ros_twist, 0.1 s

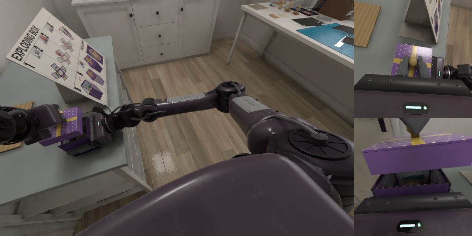R 462 195 40, 8 99 -14, 100 -8 0, 89. L 471 183 143, 67 0 -74, 0 -100 0, 20. Base. Camera 119 -33 456, 51 -27 -82, -46 -89 0

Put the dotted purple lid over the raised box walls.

right_twist: {linear: {x: -0.002, y: -0.004, z: 0.002}, angular: {x: 0.00, y: 0.00, z: 0.00}}
right_gripper: {position: 0.084}
left_twist: {linear: {x: -0.027, y: -0.030, z: -0.003}, angular: {x: 0.00, y: 0.00, z: 0.00}}
left_gripper: {position: 0.014}
cmd_vel: {linear: {x: 0.000, y: 0.000}, angular: {z: 0.00}}
